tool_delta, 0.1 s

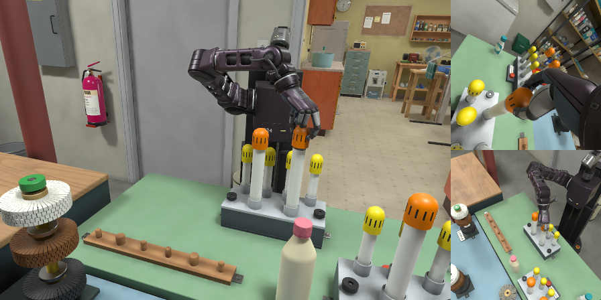R 206 241 738, 0 100 1, 69 0 -72, 38, tips 13 13 104, 20 64 106, 6 64 105, -9 36 47, -18 35 43. Base. Camera 1451, 1 37 93, 100 -3 0

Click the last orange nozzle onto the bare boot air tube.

R501499501500500500485t500517497i500491498m500492498r500500500l500500500 B500500500
